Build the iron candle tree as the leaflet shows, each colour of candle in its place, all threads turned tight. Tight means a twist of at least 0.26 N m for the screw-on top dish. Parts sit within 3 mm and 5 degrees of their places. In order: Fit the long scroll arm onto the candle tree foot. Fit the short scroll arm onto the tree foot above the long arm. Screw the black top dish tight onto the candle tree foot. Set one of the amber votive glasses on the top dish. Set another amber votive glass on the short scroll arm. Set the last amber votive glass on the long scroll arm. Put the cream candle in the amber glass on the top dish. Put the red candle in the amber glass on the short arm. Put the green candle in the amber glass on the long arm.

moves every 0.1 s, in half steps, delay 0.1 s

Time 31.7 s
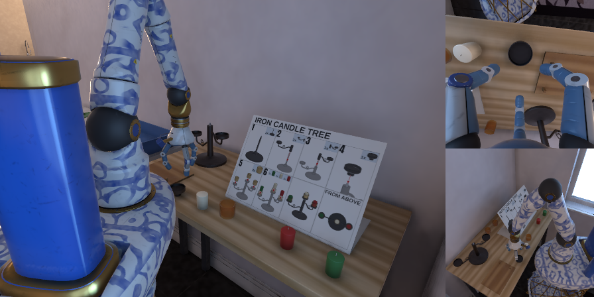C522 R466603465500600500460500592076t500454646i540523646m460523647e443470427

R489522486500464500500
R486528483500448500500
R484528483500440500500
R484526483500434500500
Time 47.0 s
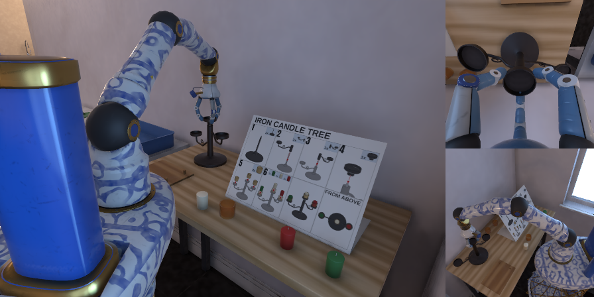C522 R489579533500600499482501598052t500467646i528517646m470519647e453495458

R499502494500618500500
R497502495500618500500
R497502495498618500500i485492494m514487494
R496502493498618500500
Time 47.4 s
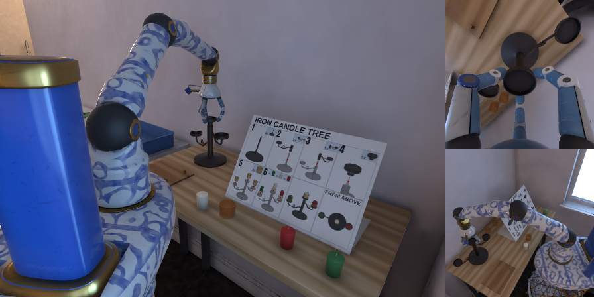C522 R489579533500600500563500578052t500466646i528517646m471518647e449496460

R496502493498616498500
R496502493500618498500
R496502493500618500500
R496502493500618500500
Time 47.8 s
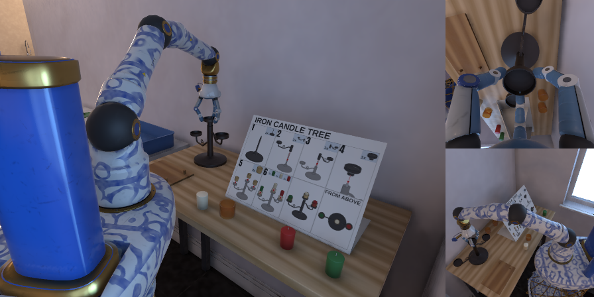C522 R489579533500600500600500503052t500466646i529517646m471518646e445497461

R494502493498618500500
R494502493498616500500
R494502493500616500500t500509497i488495496m510491496
R495502495500618498500t500503499i496498499m503497499
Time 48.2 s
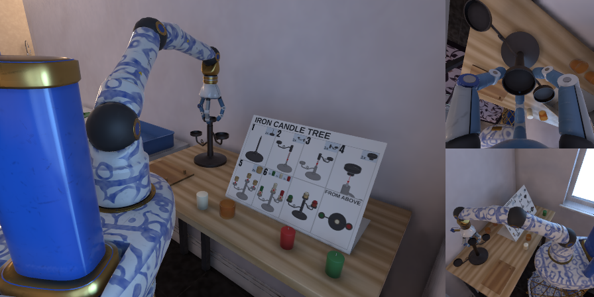C522 R489579533499600500567501426052t500465647i528516646m471517646e441499463

R493502495498610498500t500499500i501500500m500501500
R493502495500570500500i501501500m499501500
R495502497500526500500t500499500i501501500m498501500
Rt500498500i501502500
